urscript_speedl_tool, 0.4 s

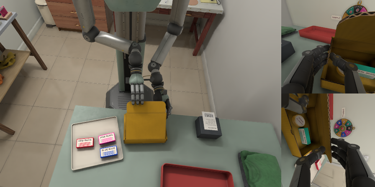R 25 737 414, 7 39 -92, 2 -92 -39, 14, tips 0 -17 145, 23 15 147, 0 15 147, -23 15 147. L 182 825 374, 19 23 -96, -98 -1 -19, 0, tips 0 11 144, 23 -3 146, 0 -5 146, -23 -6 147. Base. Camera 942, 5 84 53, 100 -6 0

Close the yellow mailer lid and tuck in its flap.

speedl(in_tool([-0.008, 0.000, 0.009, -0.01, 0.06, -0.02]), a=5) # right
rq_move(226) # right
set_thumb([0.000, 0.000, 0.000]) # right
set_index([0.000, 0.000, 0.000]) # right
set_middle([0.000, 0.000, 0.000]) # right
set_ring([0.000, 0.000, 0.000]) # right
speedl(in_tool([0.000, 0.000, 0.000, 0.00, 0.00, 0.00]), a=5) # left
rq_move(255) # left
set_thumb([0.000, 0.000, 0.000]) # left
set_index([0.000, 0.000, 0.000]) # left
set_middle([0.000, 0.000, 0.000]) # left
set_ring([0.000, 0.000, 0.000]) # left
set_base([0.000, 0.000, 0.000])
